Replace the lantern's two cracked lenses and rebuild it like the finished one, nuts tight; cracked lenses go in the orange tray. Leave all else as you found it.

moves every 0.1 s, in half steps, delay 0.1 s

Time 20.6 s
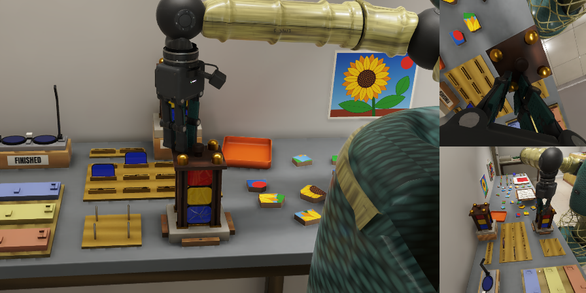C523 R485611520500600500452500412017e603565537

R500500500500440500500
R500500500500478500510
R500500500500496500508
hold
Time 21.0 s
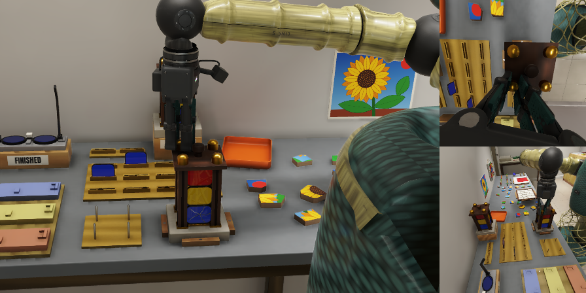C523 R485611520500600500487500401021e603568538

hold
hold
hold
R497480496500516500500
R495462493500536500500
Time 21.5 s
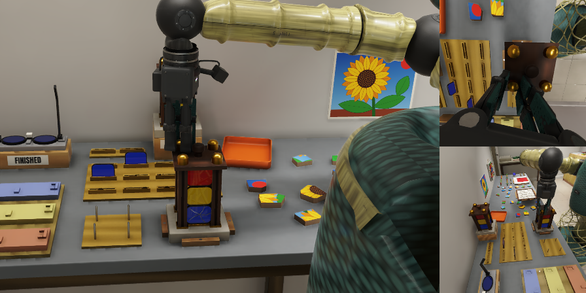C523 R485611520500600500486500401025e603568538

R496468494500566500500e497472492
R499490497500590500500
R501502503500600500500
R500500500500604500500
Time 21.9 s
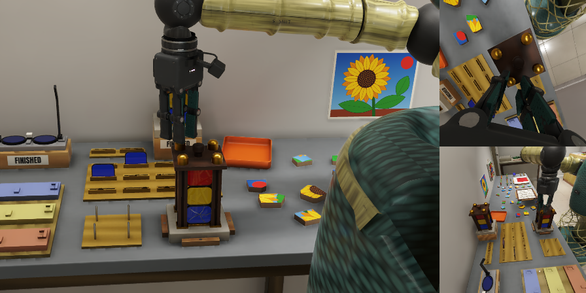C523 R485606519500600500437500423025e602563536

R499498497500608500500
R500498500500608500500
R501500503500606500500
R502500501500608500500
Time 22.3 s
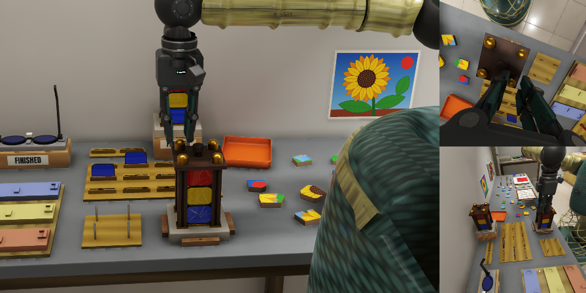C523 R485606519500600500400500491025e603555534

R500500500500608500500
R500500500500606500500e503466486
R500498500500606500500
R500498500500608500500
